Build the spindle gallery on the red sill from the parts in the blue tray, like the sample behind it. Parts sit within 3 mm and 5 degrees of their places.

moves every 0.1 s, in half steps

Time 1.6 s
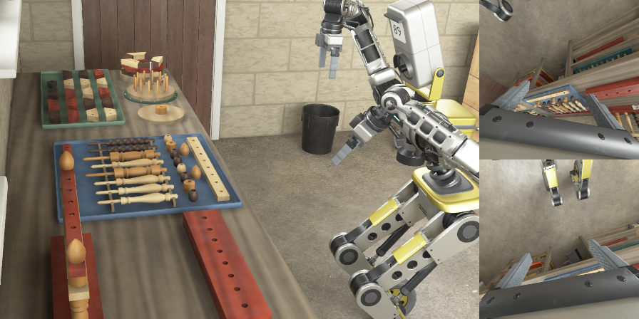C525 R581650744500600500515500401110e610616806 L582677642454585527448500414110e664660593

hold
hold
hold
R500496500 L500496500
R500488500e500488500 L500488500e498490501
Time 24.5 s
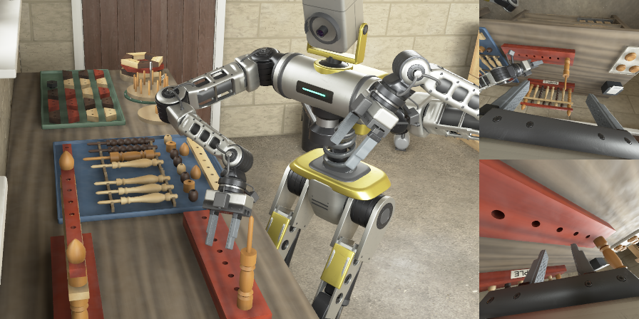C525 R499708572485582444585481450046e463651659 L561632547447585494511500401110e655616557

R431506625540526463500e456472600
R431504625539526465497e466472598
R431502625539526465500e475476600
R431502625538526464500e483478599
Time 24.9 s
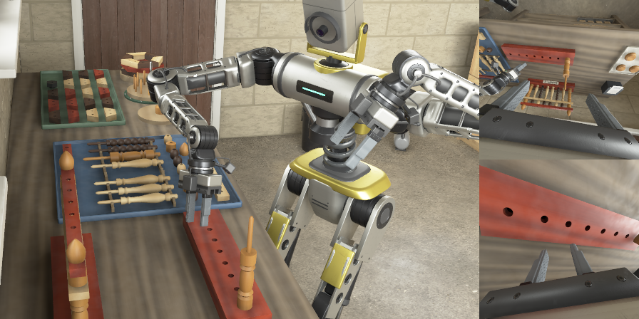C525 R483709602502596474566479428043e455645686 L561632547447585494511500401110e655616557

R431502625538526464500e491480592
R433502625538526464500e498482585
R432500623538526464500
R432500623539526465500
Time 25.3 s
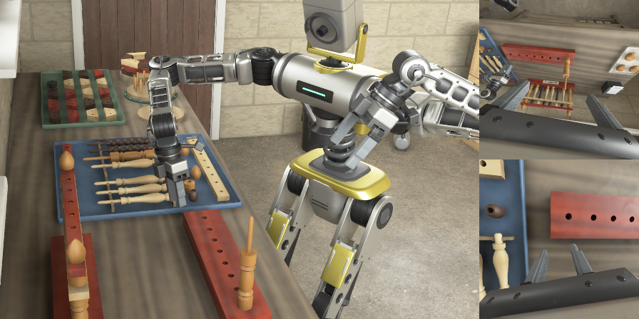C525 R471709625522597495548484414043e455642699 L561632547447585494511500401110e655616557

R434500622539526465500
R438502614535524467500
R452512588527518474500
R469520557518512483500
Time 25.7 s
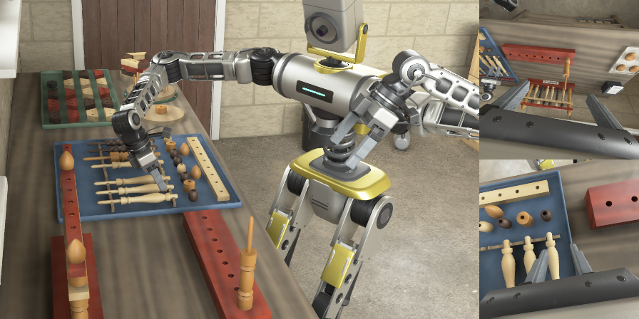C525 R458710648545589512531497405043e456642707 L561632547447585494511500401110e655616557

R484516529
R494506508504502499500
hold
hold
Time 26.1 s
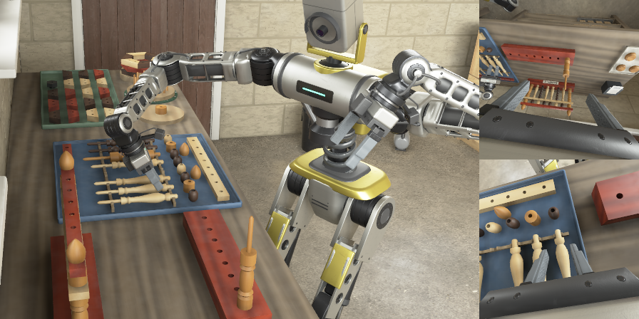C525 R456712652548586514528500404043e457643707 L561632547447585494511500401110e655616557

hold
R499522498
R499542498
R499554498e498512482
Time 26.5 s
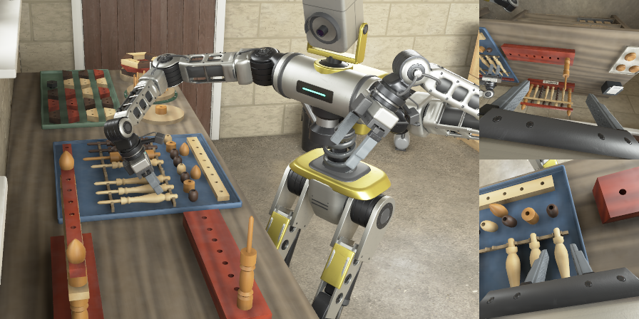C525 R456716651548587514528500404043e457645706 L561632547447585494511500401110e655616557

R499552498e498510482
R499538498e501512489
R500522500
R500510500
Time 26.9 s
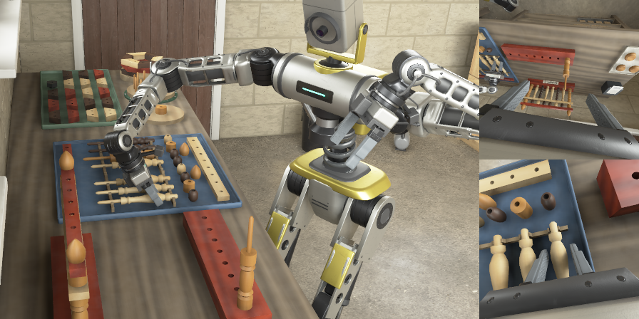C525 R456724651548587514528500404043e456647703 L561632547447585494511500401110e655616557

hold
hold
hold
R500498500501500502460
R500498500500500500460
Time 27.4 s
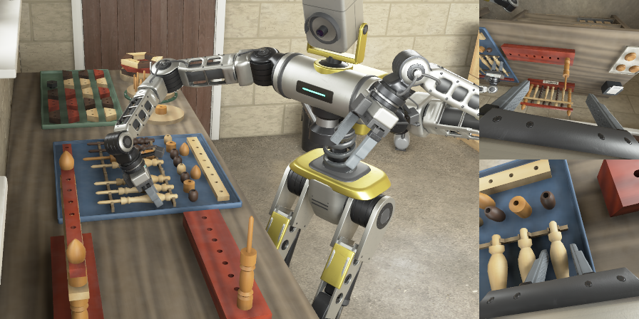C525 R456725651548587514528500404043e456647703 L561632547447585494511500401110e655616557

R500500500500500500460
R502500499500500500490
R502500499500500500490
R502500499500500500490
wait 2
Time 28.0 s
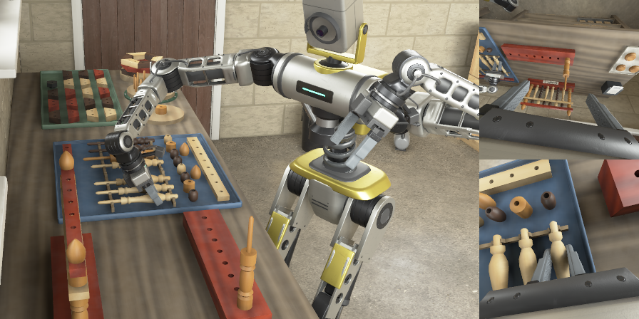C525 R456725651547587515528501404028e456647703 L561632547447585494511500401110e655616557

hold
hold
R499480498
R501460496498500501500
R508444474492496507500
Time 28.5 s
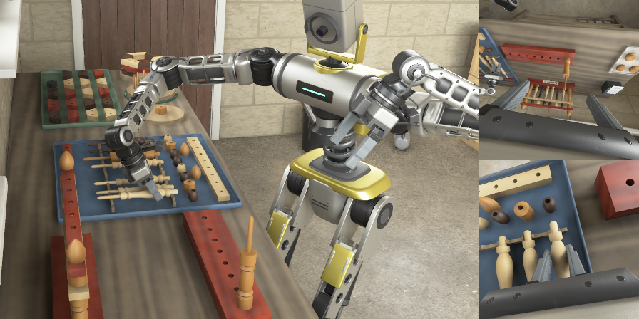C525 R457719650547587514529500404028e456646705 L561632547447585494511500401110e655616557

R518442449488492515500
R531454417481486524500
R541468393472484531500
R548476382470482536500
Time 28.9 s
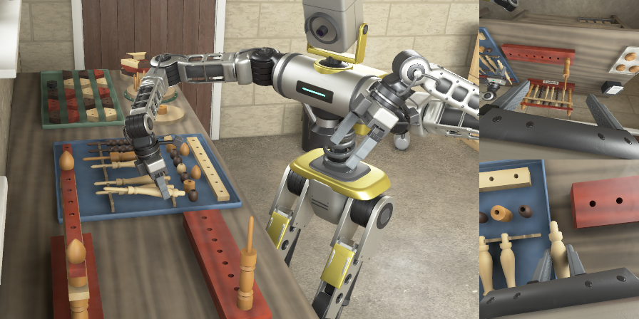C525 R464710632528596503539491408028e455643701 L561632547447585494511500401110e655616557

R551478377468480536500e493494437
R553480378468480536500e495492430
R554478380468480536500
R556480381468480536500
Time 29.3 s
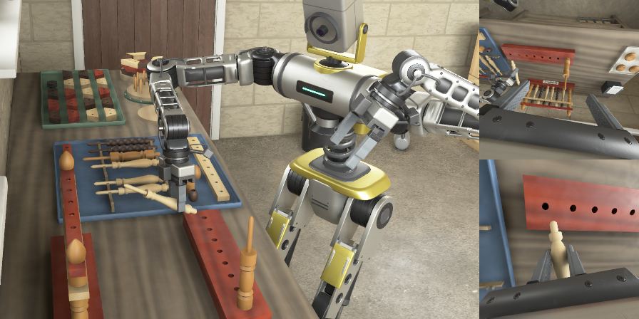C525 R475706606502598483556484419028e454642686 L561632547447585494511500401110e655616557

R559480382468480536500
R561482382466480537500
R563482381466480537500e527502402
R565484382467480539500
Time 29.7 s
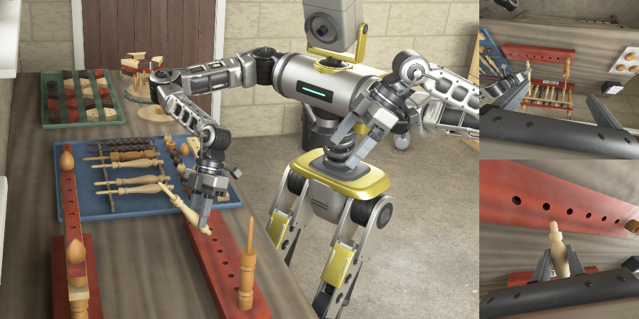C525 R490701577478587456573485434028e461643660 L561632547447585494511500401110e655616557

R566484384465480540500
R566486386465478540500
R566488386466478541500e567516407
R566494386466480541500e577516410
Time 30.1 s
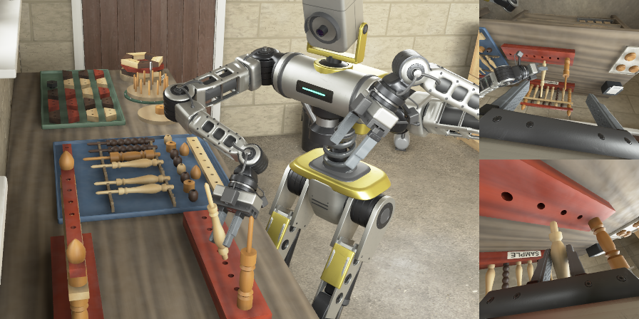C525 R503699556466567434585492448028e471646645 L561632547447585494511500401110e655616557

R565500393467480539500e578522425
R546516425476484527500
R522528461486492515500
R504526486
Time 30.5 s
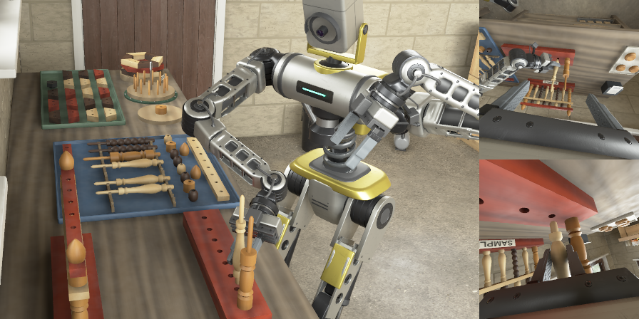C525 R512702542463550422590499456028e484651634 L561632547447585494511500401110e655616557

R498514494499500503500
hold
hold
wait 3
R498506501
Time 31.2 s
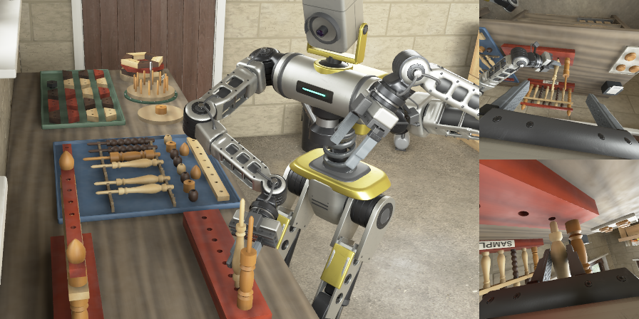C525 R512703541462550422590500457028e485653633 L561632547447585494511500401110e655616557

R498512501501500502500
R499514503
R501514502
R500518500
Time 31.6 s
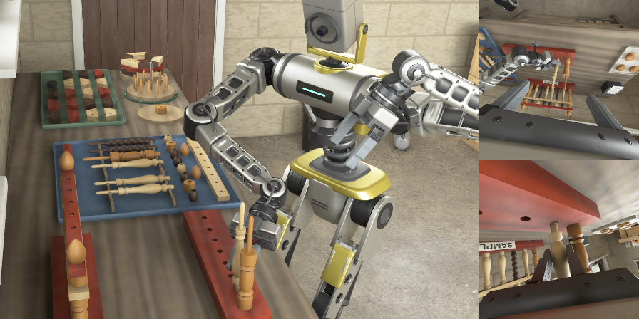C525 R512706542462550422590501457028e485654633 L561632547447585494511500401110e655616557

R498524501
R498524501
R498522501e508506497
hold
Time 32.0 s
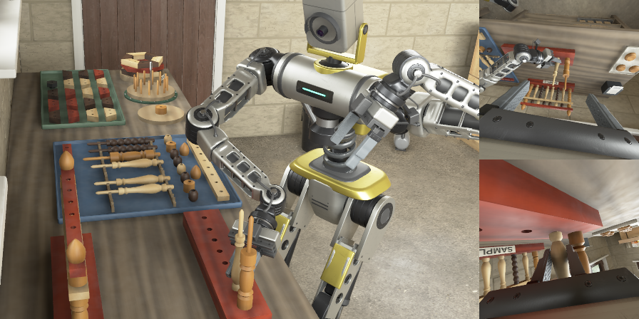C525 R512711542462550422590500457028e486657634 L561632547447585494511500401110e655616557

R498504501
hold
hold
R498504501502500499514
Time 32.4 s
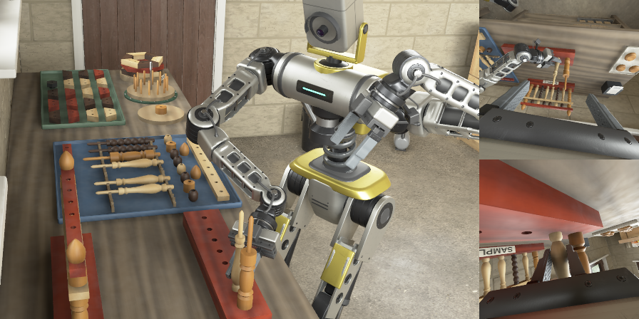C525 R512711542462549422590500457029e487656633 L561632547447585494511500401110e655616557

hold
hold
hold
hold
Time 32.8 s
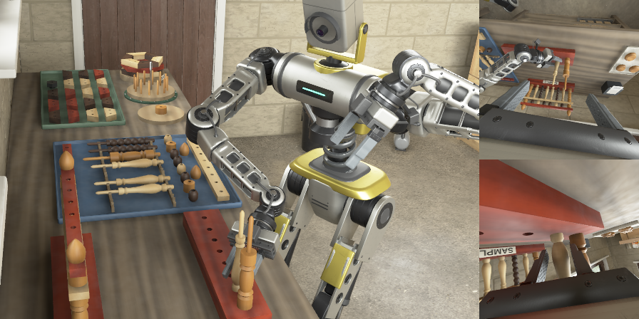C525 R511711542462550422590501457042e486657634 L561632547447585494511500401110e655616557

hold
hold
R510488518
R516478539
R509474563503502497500
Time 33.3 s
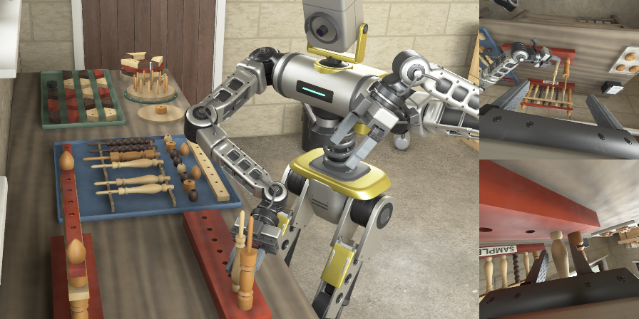C525 R513709546462550422590501457042e485656635 L561632547447585494511500401110e655616557

R494476580507506491500e454482533
R472484603512508485500e436478554
R452494618516512480500e424480575
R437502625521514476500e424480592
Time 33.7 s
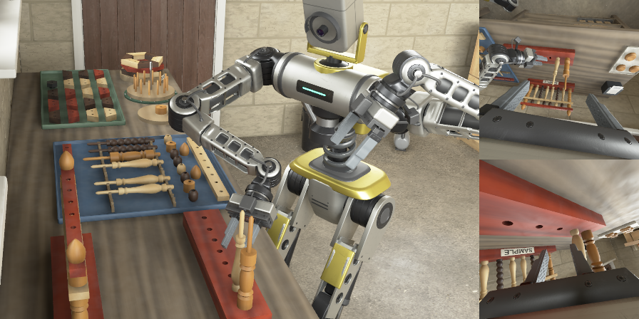C525 R508705566464560428588495452042e472652646 L561633547447585494511500401110e655616557

R433504625521514476500e428478605
R435506624521512476500e436472615
R436506626521512476500e448470624
R436504626521514476500e458468635
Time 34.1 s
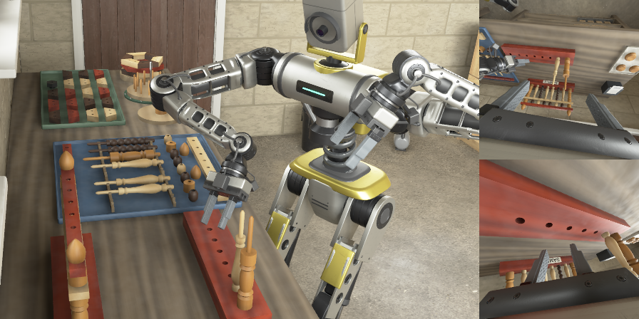C525 R495706593470575442581488443042e458646670 L561632547447585494511500401110e655616557

R436506628523514475500e471464643
R438506627523514475500e487460646
R438504627521514476500e505460650
R438504627521514476500
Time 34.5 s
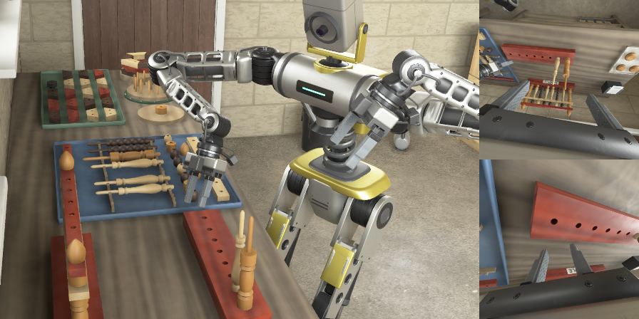C525 R482707620479588457573484433042e455639701 L561632547447585494511500401110e655616557

R440504626521514476497
R442504626521514476500
R442504626521512476500
R443504628521512476500
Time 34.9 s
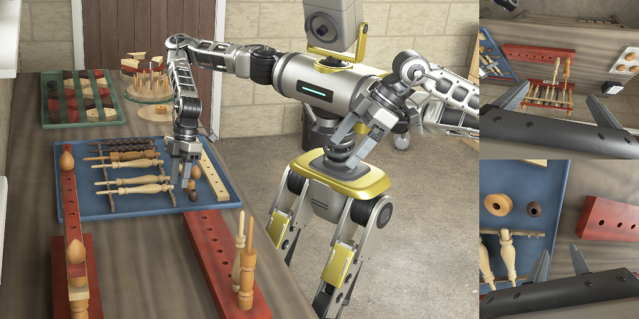C525 R468707650495596474562483423039e469633736 L561632547447585494511500401110e655616557

R443504628523514475500
R444502627523514475500
R447502628521512476497e550500548
R447504628521512476497e540504535
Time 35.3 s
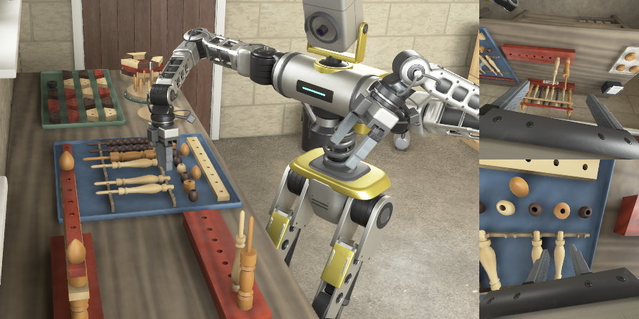C525 R457708674508599487552485416036e478633745 L561633547447585494511500401110e655616557

R447504628521512476500e524504521
R447502628523512475500e514500510
R449502628524512477500
R449502628522512478500
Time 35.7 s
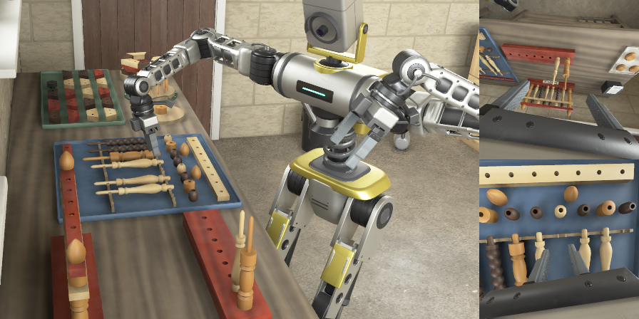C525 R446708701526597500541489409036e482633748 L561632547447585494511500401110e655616557

R449504628523512475500
R448504626523512475500
R451506621522510478500
R462512593518508483500
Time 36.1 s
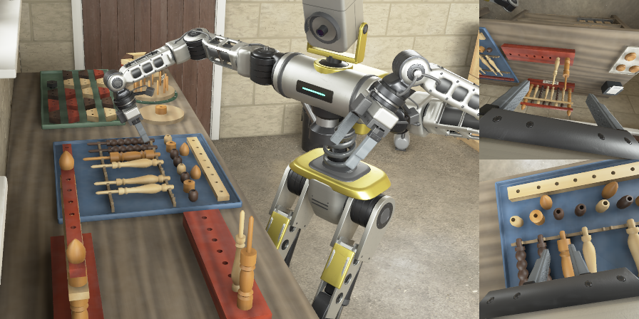C525 R436709728543590510531496405036e476633743 L561632547447585494511500401110e655616557

R475520562513506489500
R486516528
hold
R498502501
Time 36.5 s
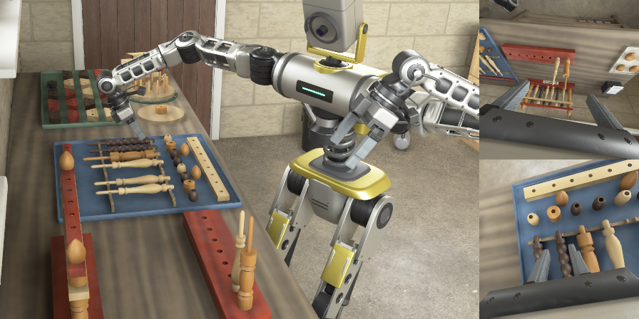C525 R433712736548587514528499404036e471634738 L561632547447585494511500401110e655616557

hold
hold
hold
R501520497
R501542496
